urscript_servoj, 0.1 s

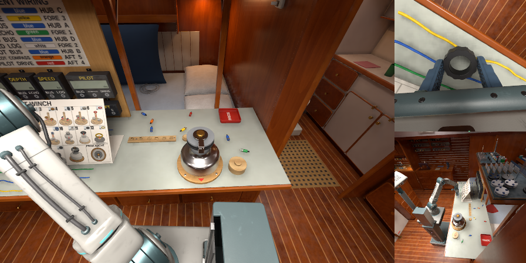R joints 33 36 1 98 0 46 18, 510 -288 34, 1 0 -100, 78 63 1, 52. Torso joints 556. Base. Head -89 43. Camera -74 67 653, 1 -73 -68, -100 -2 0
servoj([0.5804, 0.6241, 0.0124, 1.7113, -0.0021, 0.7968, 0.3183])
rq_move(133)
set_torso([0.556])
set_base([0.000, 0.000, 0.0000])
set_head([-1.5499, 0.7516])

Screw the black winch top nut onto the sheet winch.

servoj([0.6293, 0.5241, 0.0074, 1.7927, 0.0039, 0.8167, 0.2661])
rq_move(156)
set_base([0.000, 0.000, 0.0001])
